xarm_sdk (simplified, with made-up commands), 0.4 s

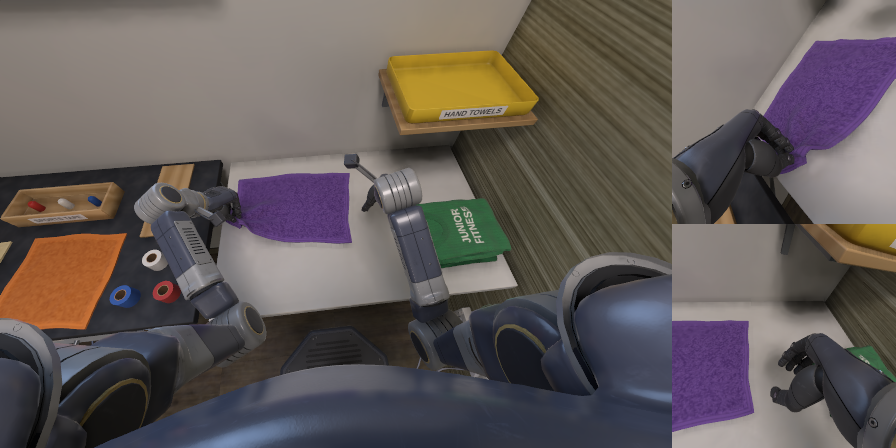R 467 -138 971, 11 30 -95, 78 -61 -10, 34, tips 15 22 124, 21 71 126, 4 72 125, -12 72 121, -28 74 109. L 509 252 896, 0 0 -100, -88 48 0, 1, tips 15 -36 125, 21 -52 126, 3 -54 126, -13 -47 121, -27 -49 110. Base. Head -6 60. Camera 99 -7 1511, 50 -5 -87, -11 -99 0
right.set_servo_cartesian([467.0, -137.7, 970.7, -173.9, -17.6, 50.2])
right.set_gripper_position(302)
right.move_thumb(14.7, 22.3, 124.1)
right.move_index(20.9, 71.0, 125.7)
right.move_middle(3.8, 71.7, 125.2)
right.move_ring(-12.2, 71.6, 121.5)
right.move_little(-27.7, 73.7, 109.4)
left.set_servo_cartesian([509.2, 252.5, 895.8, -180.0, 0.1, -118.6])
left.set_gripper_position(13)
left.move_thumb(14.6, -36.4, 124.9)
left.move_index(21.1, -52.1, 126.2)
left.move_middle(3.4, -53.6, 126.4)
left.move_ring(-12.6, -47.3, 121.4)
left.move_little(-27.2, -49.0, 109.6)
base.move(0.0, 0.0, 0.0)
head.move(-6.1, 60.0)

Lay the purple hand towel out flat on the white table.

right.set_servo_cartesian([463.5, -125.9, 958.0, -175.9, -14.6, 64.4])
right.move_thumb(14.8, 21.7, 124.2)
right.move_index(20.8, 71.1, 125.7)
right.move_middle(3.8, 71.8, 125.2)
right.move_ring(-12.1, 71.6, 121.4)
right.move_little(-27.6, 73.9, 109.4)
left.set_servo_cartesian([504.6, 255.6, 888.5, -180.0, 0.0, -121.4])
left.set_gripper_position(0)
left.move_thumb(21.8, -84.3, 96.0)
left.move_index(18.2, -24.3, 111.2)
left.move_middle(5.1, -37.7, 118.0)
left.move_ring(-12.6, -48.0, 121.2)
left.move_little(-27.1, -49.0, 109.6)
base.move(0.0, 0.1, 0.0)
